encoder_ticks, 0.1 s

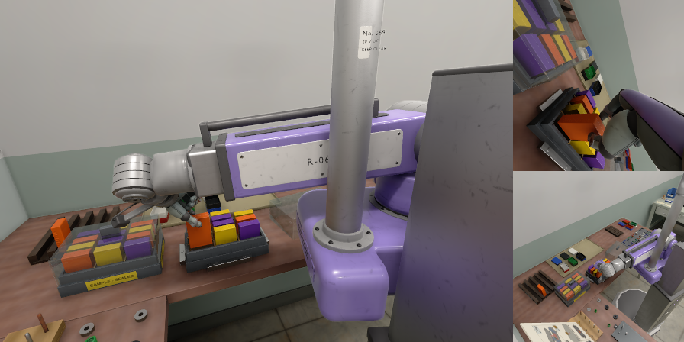R joints -94 86 26 -49 -100 65, 160 462 138, 24 -45 -86, 95 31 10, 2, tips 15 32 122, 15 65 123, 7 33 70, -8 29 65, -16 31 56. Torso joints 697. Base. Camera -371 292 441, 95 2 -33, 1 -100 -5
974,3021,26,1489,905,2786,2,15,32,122,15,65,123,7,33,70,-8,29,65,-16,31,56,697,0,0,2048

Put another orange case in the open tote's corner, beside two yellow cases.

973,3012,28,1486,908,2791,0,16,43,119,16,55,121,7,32,70,-8,29,63,-16,31,57,697,0,0,2048
